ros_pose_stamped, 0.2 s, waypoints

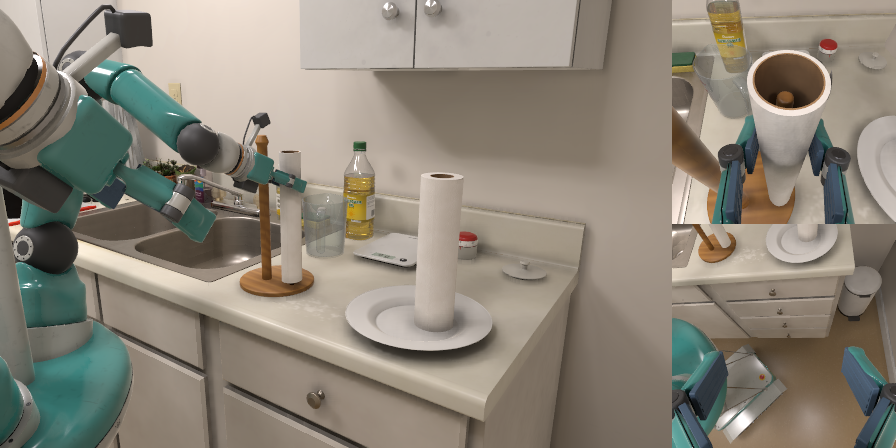R 374 -372 337, 43 62 -65, 75 -65 -13, 96. L 535 233 236, 73 53 -43, 59 -81 0, 40. Camera 451 -820 449, 16 95 -27, 99 -17 0
right_pose: {position: {x: 0.3736, y: -0.3721, z: 0.3367}, orientation: {x: -0.837, y: -0.356, z: -0.350, w: 0.224}}
right_gripper: {position: 0.0960}
left_pose: {position: {x: 0.5354, y: 0.2331, z: 0.2361}, orientation: {x: -0.804, y: -0.260, z: -0.509, w: 0.166}}
left_gripper: {position: 0.0399}

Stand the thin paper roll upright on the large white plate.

right_pose: {position: {x: 0.3733, y: -0.3721, z: 0.3369}, orientation: {x: -0.837, y: -0.356, z: -0.351, w: 0.224}}
left_pose: {position: {x: 0.5347, y: 0.2332, z: 0.2760}, orientation: {x: -0.803, y: -0.260, z: -0.510, w: 0.166}}
left_gripper: {position: 0.0360}
